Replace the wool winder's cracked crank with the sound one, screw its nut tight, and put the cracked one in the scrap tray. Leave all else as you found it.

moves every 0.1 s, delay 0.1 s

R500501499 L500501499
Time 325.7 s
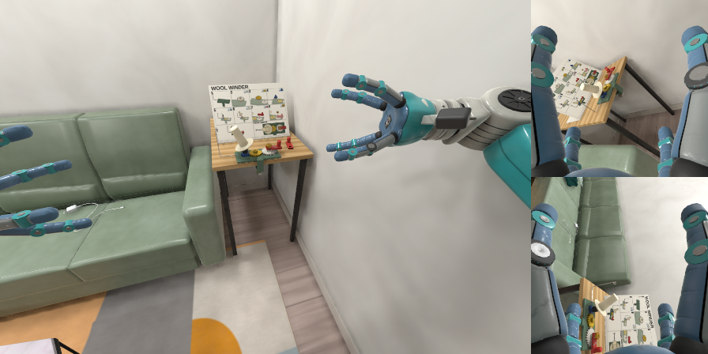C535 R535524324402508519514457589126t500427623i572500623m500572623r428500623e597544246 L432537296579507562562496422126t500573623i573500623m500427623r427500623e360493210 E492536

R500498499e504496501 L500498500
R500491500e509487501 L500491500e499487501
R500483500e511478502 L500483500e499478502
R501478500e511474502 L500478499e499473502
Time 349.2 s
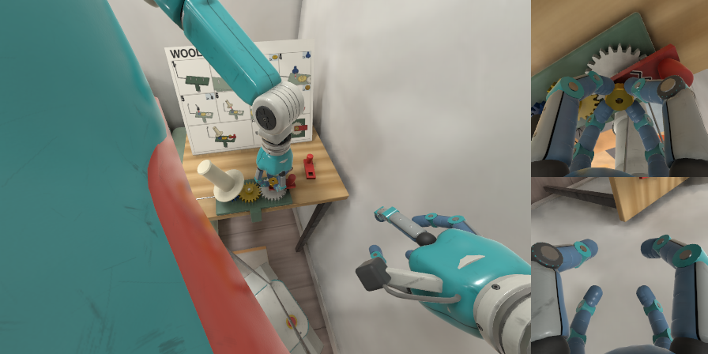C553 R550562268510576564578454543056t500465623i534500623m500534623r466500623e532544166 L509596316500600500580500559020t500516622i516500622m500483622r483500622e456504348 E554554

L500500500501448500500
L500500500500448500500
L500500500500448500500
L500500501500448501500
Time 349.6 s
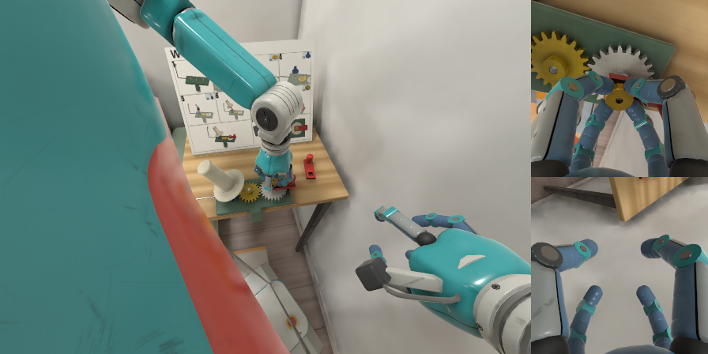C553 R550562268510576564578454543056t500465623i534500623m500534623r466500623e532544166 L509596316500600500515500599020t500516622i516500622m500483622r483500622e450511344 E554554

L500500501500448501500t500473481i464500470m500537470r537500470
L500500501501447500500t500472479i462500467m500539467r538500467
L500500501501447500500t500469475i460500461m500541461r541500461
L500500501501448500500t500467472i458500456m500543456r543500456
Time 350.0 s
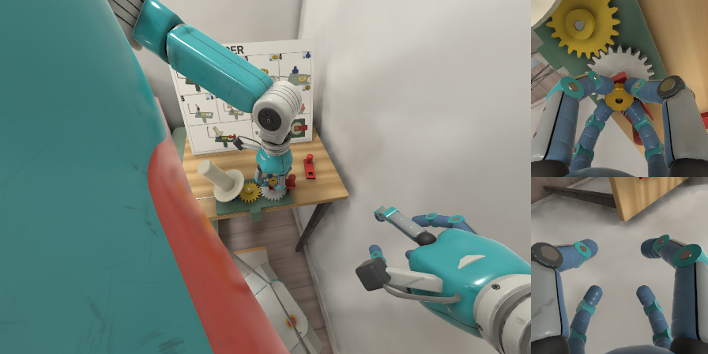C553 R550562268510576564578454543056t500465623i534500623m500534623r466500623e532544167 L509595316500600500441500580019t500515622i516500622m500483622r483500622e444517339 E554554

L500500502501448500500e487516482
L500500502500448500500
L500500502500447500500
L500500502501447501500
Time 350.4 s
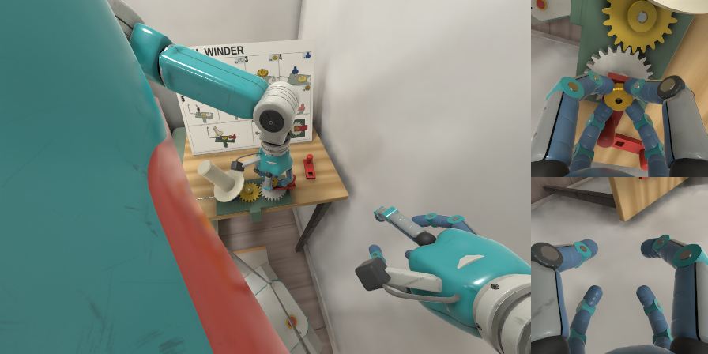C553 R550562268510576564578454543056t500465623i534500623m500534623r466500623e532544167 L509596316500600499401500515019t500515622i516500622m500483622r484500621e439525330 E554554

L500500502501448501500
L499501503501448500500
L499501503501447500500
L499501503501448501500
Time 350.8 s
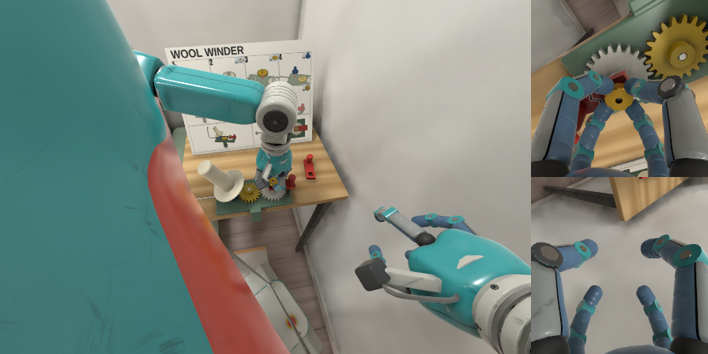C553 R550562268510576564578454543056t500465623i534500623m500534623r466500623e532544167 L509596316500600499420500440019t500515622i516500622m500483621r484500621e437532319 E554554

L499501503501448501500e498512477
L498501503501447500500
L498501503501447500500
L498501503501448501500
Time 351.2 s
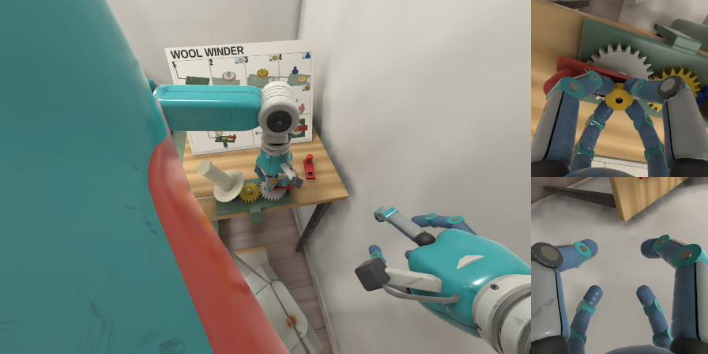C553 R550562268510576564578454543056t500465623i534500623m500534623r466500623e532544167 L509596316501600499487499401019t500515622i516500622m500483621r484500621e436538307 E554554

L497501503501448501500e505511470
L497501503501447501500
L497501503501448501500
L497501503501448501500
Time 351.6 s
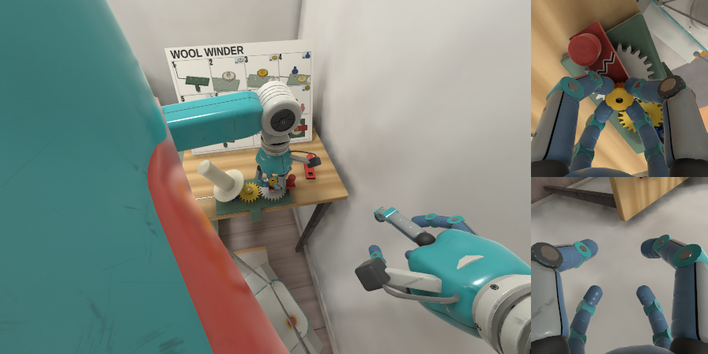C553 R550562268510576564578454543056t500465623i534500623m500534623r466500623e532544167 L510595316501600499561499421019t500516622i516500621m500483621r484500621e440543292 E554554

L496501503501447501500
L496502502501451501500
L496502502501470501500
L496501502501489501500
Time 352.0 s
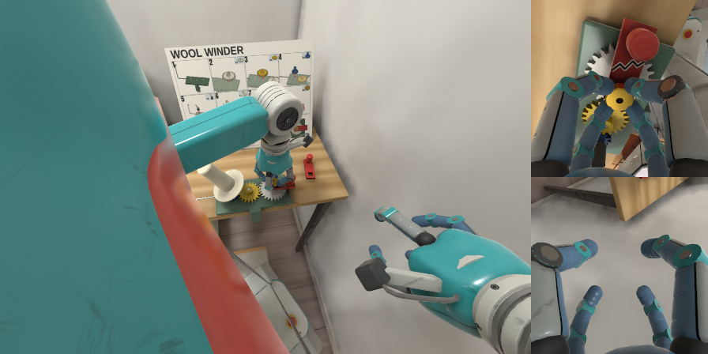C553 R550562268510576564578454543056t500465623i534500623m500534623r466500623e532544167 L510595316501600499598498481019t500516622i516500621m500483621r483500621e446544279 E554554

hold
hold
Lt500473480i464500470m500536470r537500470
L496499502t500490495i485500493m500515493r515500493
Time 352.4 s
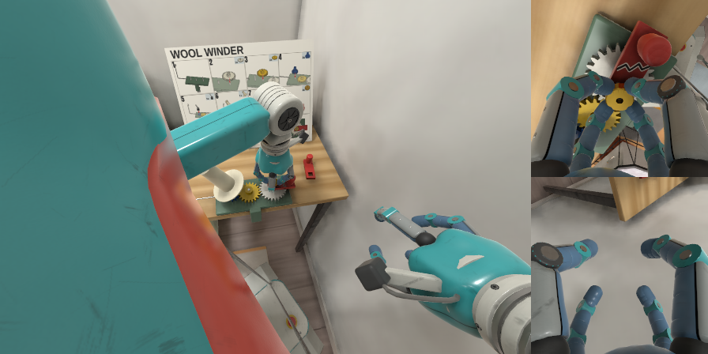C553 R550562268510576564578454543056t500465623i534500623m500534623r466500623e532544167 L510595316501600499599499486019t500516622i516500621m500483621r483500622e446544279 E554554

L496497502t500501500i501500500m500499500r500500501
L496495502501505501500t500502500i502500500m500498500r499500500
L498495501501523501500t500501499i503500499m500497500r498500499
L500497501500542500500t500500498i503500499m500496500r499500498
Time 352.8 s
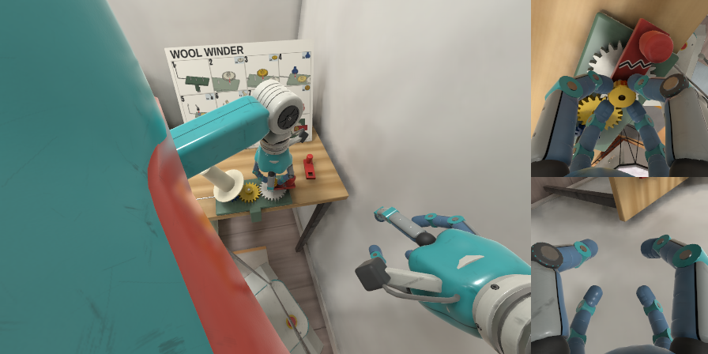C553 R550562268510576564578454543056t500465623i534500623m500534623r466500623e532544166 L509594316500600500598500479026t500522624i517500622m500483622r480500623e445544281 E554554

L501498500499552499500t500498498i503500500
L500499499499554499500r499500500e484493538
L501500499499554500500
L501500499499553500500
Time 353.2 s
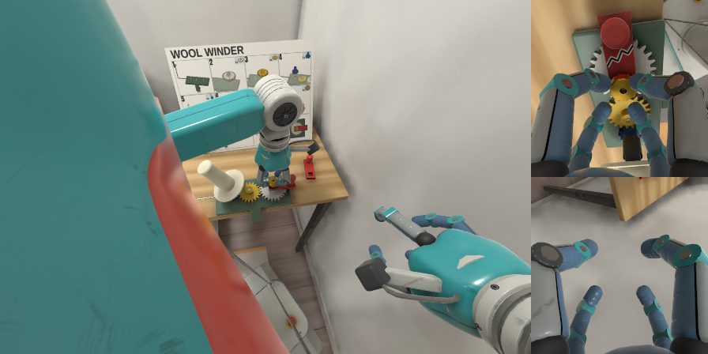C553 R550562268510576564578454543056t500465623i534500623m500534623r466500623e532544166 L509593317500600500557500418028t500521622i520500621m500479622r479500622e438542296 E554554

L501500499499552500500t500501501i502500501m500499501r499500501
L501500500499552499500t500502501i503500501m500498501r498500501
L501500500499552499500t500503501i503500501m500497501
L500501500499553500500r498500500e498483536
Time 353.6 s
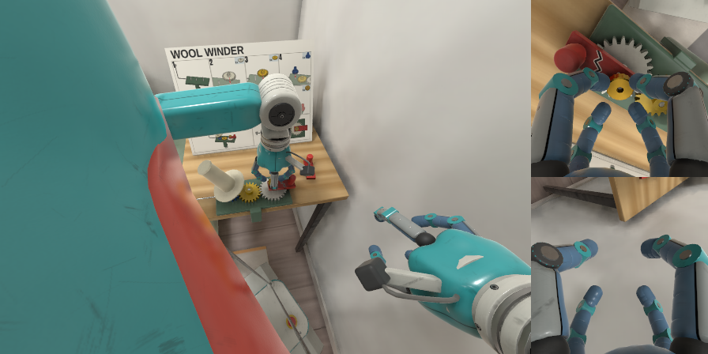C553 R550562268510576564578454543056t500465623i534500623m500534623r466500623e532544166 L509593317500600500482500402030t500522622i522500622m500478622r478500623e436537310 E554554

L500501500500553500500
L500501500500552500500
L500501499499552500500
L500500499499551500500
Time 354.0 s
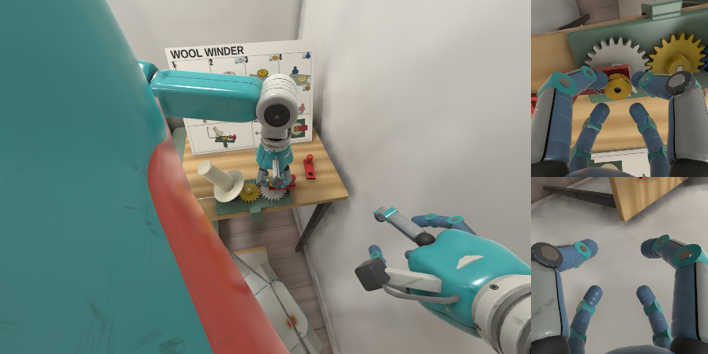C553 R550562268510576564578454543056t500465623i534500623m500534623r466500623e532544166 L509593316500600501417500444034t500524623i523500623m500476623r476500623e437529324 E554554

L501500500499552499500
L501501500499552499500
L500501500499552500500
L500501499500552500500
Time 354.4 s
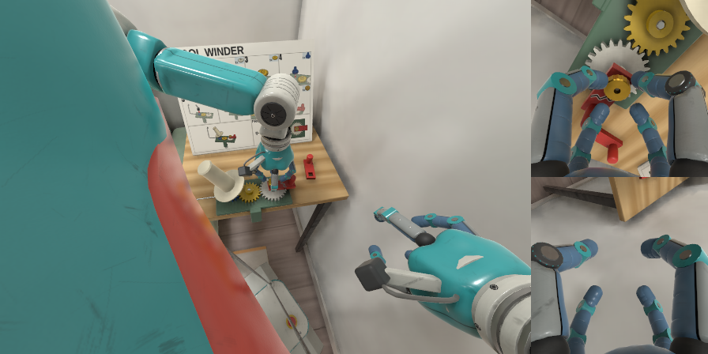C553 R550562268510576564578454543056t500465623i534500623m500534623r466500623e532544166 L509593316500600500402500519034t500524623i523500623m500476623r476500623e440522334 E554554

L500501500500552500500
L500500500500552500500
L500500500499552500500
L500501499499552500500
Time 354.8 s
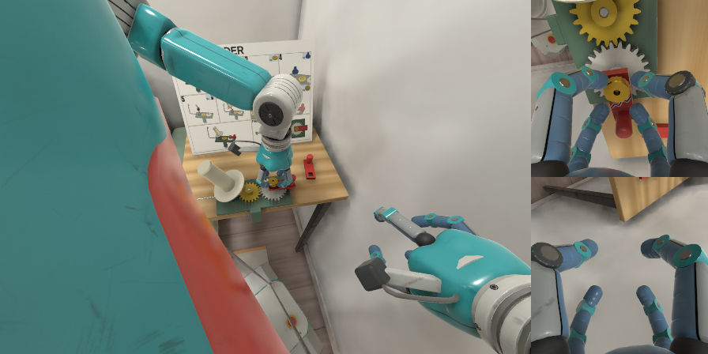C553 R550562268510576564578454543056t500465623i534500623m500534623r466500623e532544166 L509593316500600501444499583034t500524623i523500623m500476623r476500623e445515341 E554554

L500501500500552499500
L500501500500552499500
L500501499500552500500
L500501499500552500500
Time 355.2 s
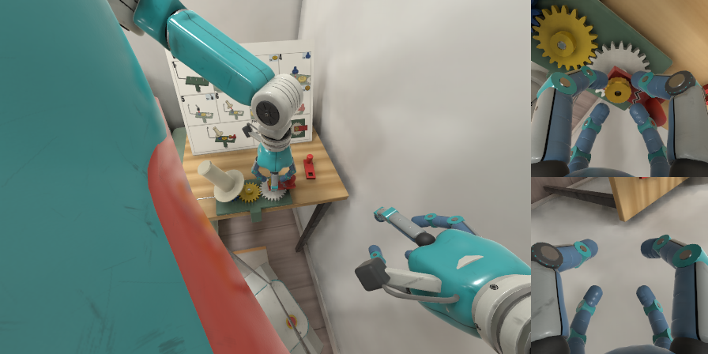C553 R550562268510576564578454543056t500465623i534500623m500534623r466500623e532544166 L509593316500600500520499598034t500524623i523500623m500476623r476500623e451508346 E554554

L500501500499552500500
L500501500499552500500
L500501500500552500500
L500501499500553499500
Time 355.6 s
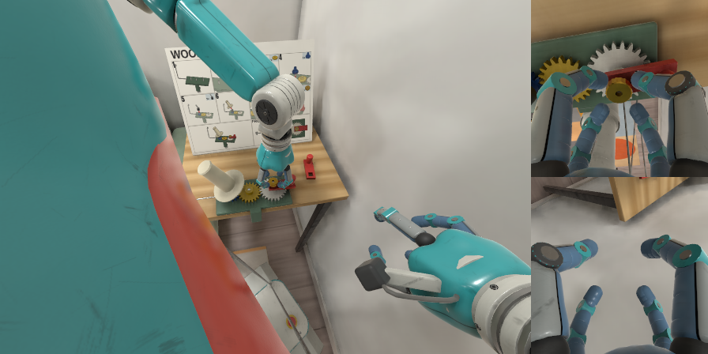C553 R550562268510576564578454543056t500465623i534500623m500534623r466500623e532544166 L509593316500600500583500555034t500524623i523500623m500476623r476500623e457502350 E554554

L500502499500552499500
L500502500500552500500
L500502500500552500500
L500502499499549500500
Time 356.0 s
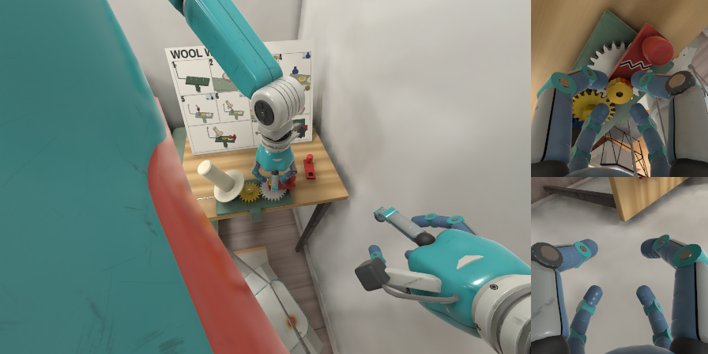C553 R550562268510576564578454543056t500465623i534500623m500534623r466500623e532544166 L509593317500600500598500480034t500524623i523500623m500476623r476500623e464496352 E554554

L501504498499531500500e518488502
L502506498e514493500
L501505499500501500500e507497500
hold
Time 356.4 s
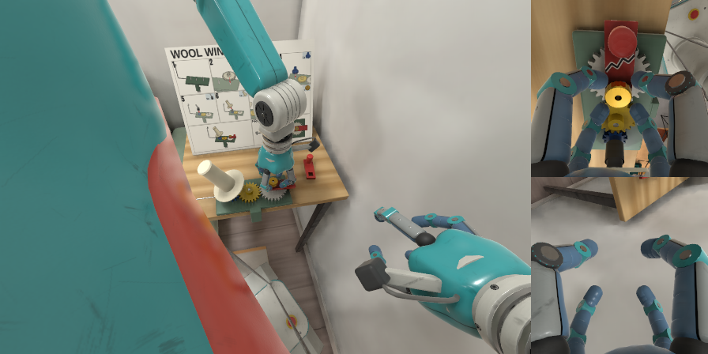C553 R550562268510576564578454543056t500465623i534500623m500534623r466500623e532544166 L510595316500600500584500445034t500524623i523500623m500476623r476500623e470493352 E554554

hold
hold
L499502500t500497500i497500500m500503500r503500500
L498503501t500492500i492500500m500508500r508500500e502496501
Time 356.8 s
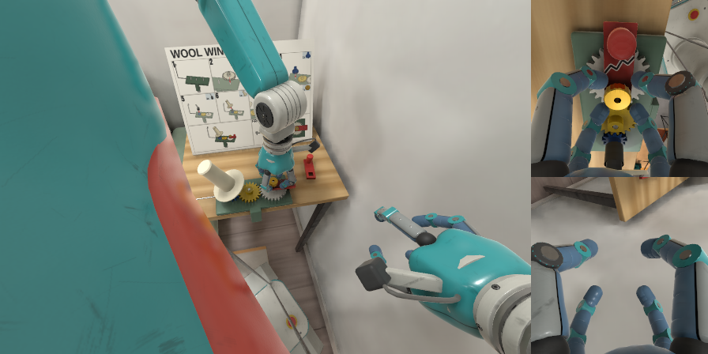C553 R550562268510576564578454543056t500465623i534500623m500534623r466500623e532544166 L510595316500600500584500446034t500524623i523500623m500476623r476500623e470493352 E554554

Lt500491496i486500494m500514494r514500494e503495501
L500501500500497500500t500498500i498500500m500502500r502500500
L500501500500478500500t500498500i498500500m500503499r504500499e496500501
L500500500500458500500t500483492i477500487m500524487r525500486
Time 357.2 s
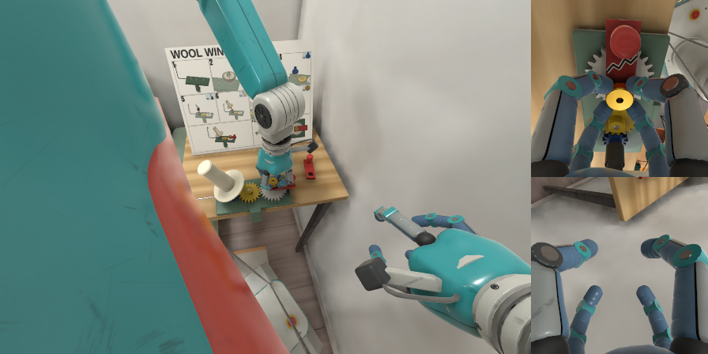C553 R550562268510576564578454543056t500465623i534500623m500534623r466500623e532544166 L509596316500600500587500451024t500518622i518500622m500481622r481500622e470493352 E554554

L500501500500450500500t500471480i462500468m500540468r540500467e479514498
L500501500501448500500t500475482i465500472m500536471r537500471
L500500500501447501500t500474481i464500470m500537469r537500469
L500500500500447501500t500474481m500538469
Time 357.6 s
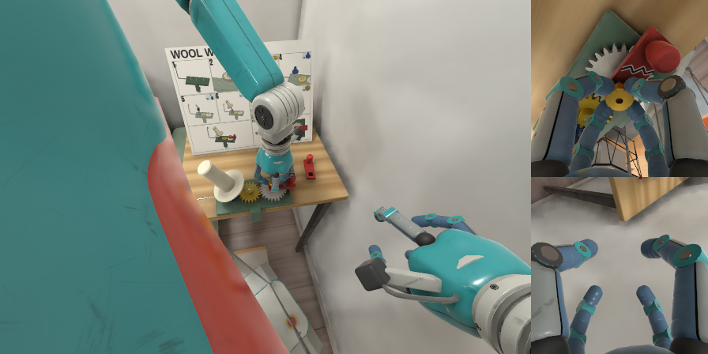C553 R550562268510576564578454543056t500465623i534500623m500534623r466500623e532544166 L509596316500600500597500523019t500516622i516500621m500483622r483500622e462500350 E554554

L500500500500448500500t500474480i463500468m500538467r538500467
L500500500501448500500t500473480m500539466r539500466
L500500500501448500500t500473479i462500466m500540465r539500465
L500500500501448500500t500472479m500540464r540500464
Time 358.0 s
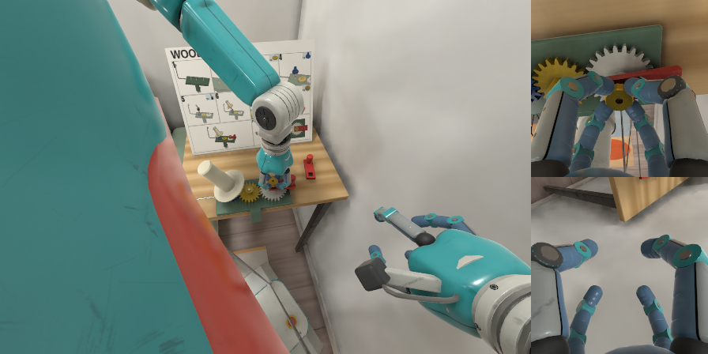C553 R550562268510576564578454543056t500465623i534500623m500534623r466500623e532544166 L509596316500600500552500586019t500515621i516500621m500483622r483500622e455505348 E554554

L500500501500448500500t500472478i461500464m500541463r540500463
L500500501500447500500t500471477i461500463m500541461r541500462
L500500501500447501500t500469473i458500457m500543455r543500456
L500500501501448501500
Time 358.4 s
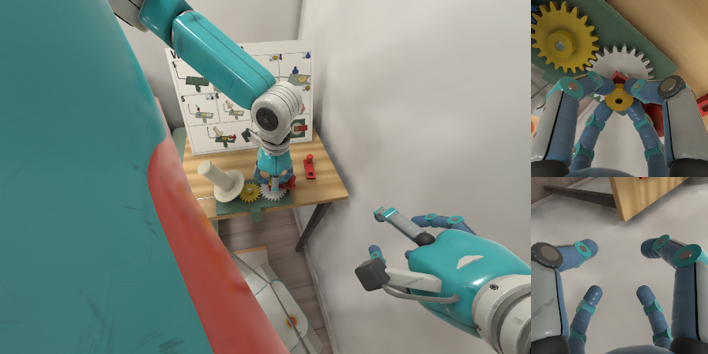C553 R550562268510576564578454543056t500465623i534500623m500534623r466500623e532544166 L509596316500600500476500597019t500515621i516500621m500483622r483500622e449512344 E554554

L500500501501448501500
L500500501501448500500
L500500502501447500500
L500500502501447500500
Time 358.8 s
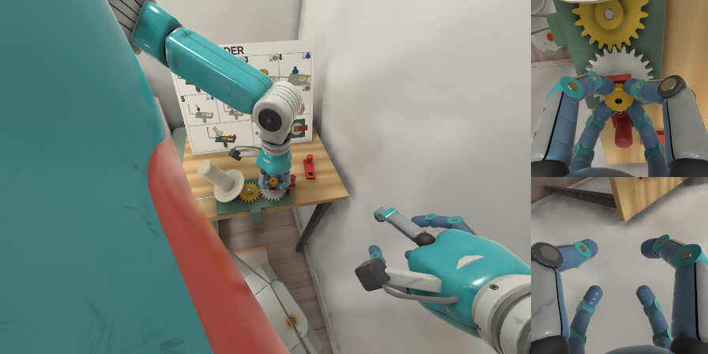C553 R550562268510576564578454543056t500465623i534500623m500534623r466500623e532544166 L509596316500600500414500551019t500515621i516500621m500483622r484500622e443518338 E554554

L500500502500448500500
L500500502500448500500
L500500503501448501500
L500500503501447501500
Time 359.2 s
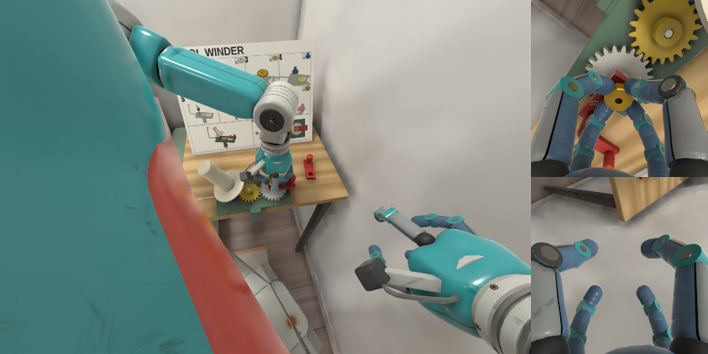C553 R550562268510576564578454543056t500465623i534500623m500534623r466500623e532544166 L509596316500600499403500475019t500515621i516500621m500483622r484500622e439526329 E554554

L500500503501448501500
L499500503501448500500
L499500503501447500500
L499500503501447501500
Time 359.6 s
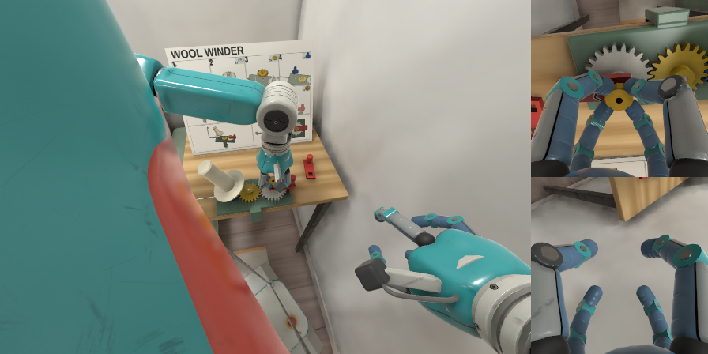C553 R550562268510576564578454543056t500465623i534500623m500534623r466500623e532544166 L509595316500600499449500414019t500515621i516500621m500483621r484500622e436533318 E554554

L498501503501448501500
L498501503501448500500
L498501503501448500500
L498501503501447501500
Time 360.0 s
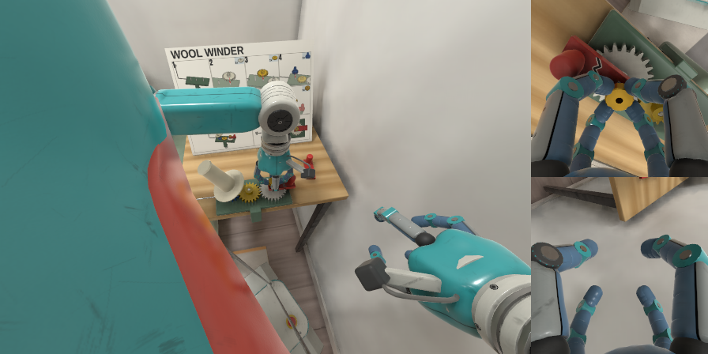C553 R550562268510576564578454543056t500465623i534500623m500534623r466500623e532544167 L510595316501600499525499403019t500516621i516500621m500484621r484500622e437539304 E554554

L497501503501448501500
L497501503501448501500t500468473m500542457e509509467
L497501503501448501500
L497501503501451501500
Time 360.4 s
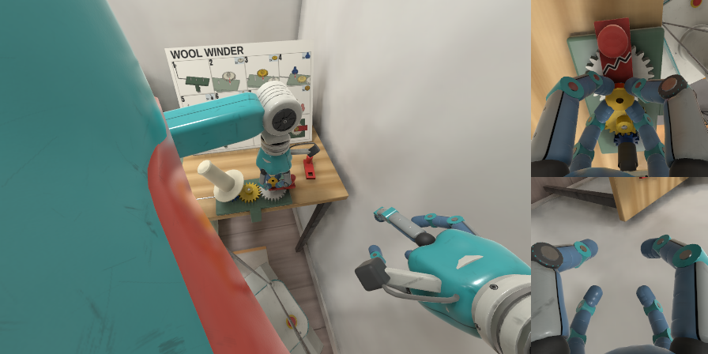C553 R550562268510576564578454543056t500465623i534500623m500534623r466500623e532544167 L510595316501600499586499450019t500516621i516500621m500484621r483500622e441543288 E554554

L496501502501469501500
hold
hold
hold
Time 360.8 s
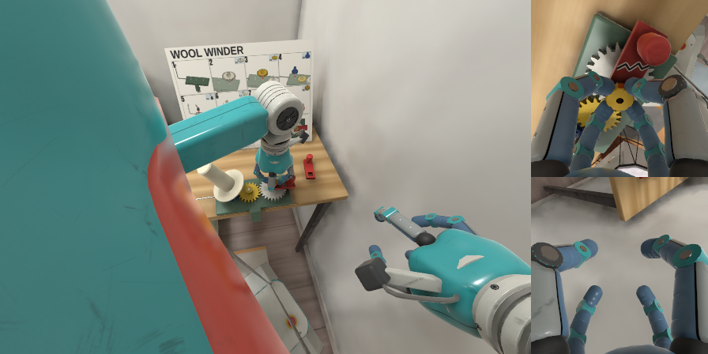C553 R550562268510576564578454543056t500465623i534500623m500534623r466500623e532544166 L510595316501600499599499485019t500516621i515500621m500484621r483500622e444544283 E554554

L497500502t500474481i465499470m500536470r537499469
L497499502t500490495i485500493m500515493r515500493e497499504
L497497502t500501500i500500501m500499500r500500501e497499504
L497495502501504500500t500502500i502500500m500498500r499500500e497499505
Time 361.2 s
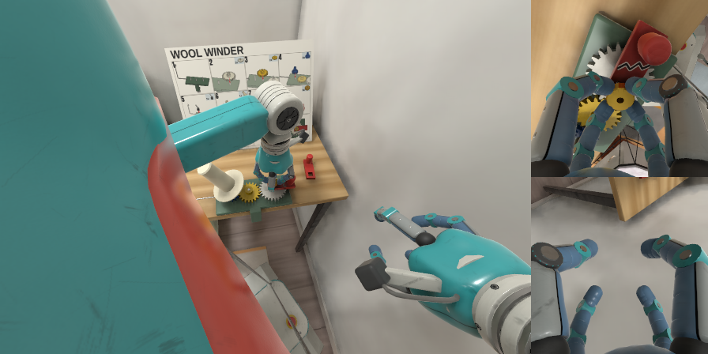C553 R550562268510576564578454543056t500465623i534500623m500534623r466500623e532544166 L510595316501600499599499485022t500518622i516500622m500483622r482500623e443544283 E554554

L498495502501522500500t500502499i503500499m500497499r498500499e492498516
L499496501500542500500t500500499m500497500e487496530
L501498500500552500500e487493536
L501500499499554500500
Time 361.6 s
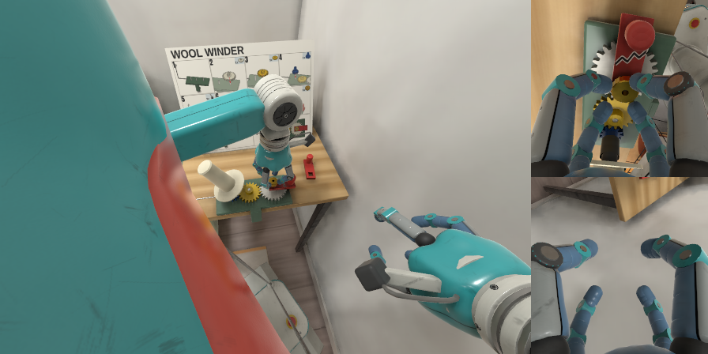C553 R550562268510576564578454543056t500465623i534500623m500534623r466500623e532544166 L509593317500600500579500439027t500521622i519500621m500481621r480500622e439542294 E554554

L501500498499554500500t500499499
L501500499499553500500
L501500499499552499500i502500500m500499500r498500500e495486537
L500500500499552500500t500502501i503500501m500497501r497500501
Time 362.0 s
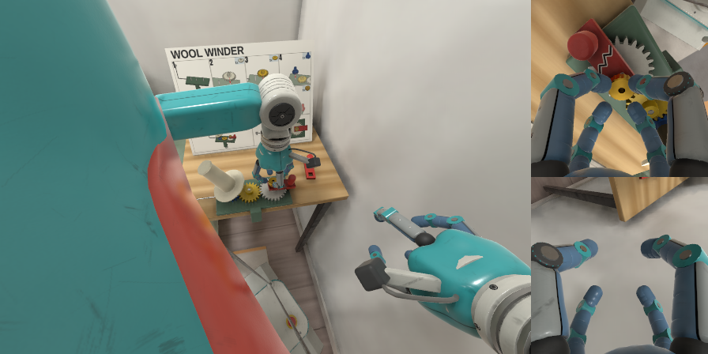C553 R550562268510576564578454543056t500465623i534500623m500534623r466500623e532544166 L509593316500600500511500401027t500520621i519500621m500480622r479500622e436537309 E554554

L500501500499552500500t500503502i504500502
L501501499499552499500t500503502m500497502r498500501
L500501500499552500500t500502501m500498501
L500500500499552500500i502500500r499500500
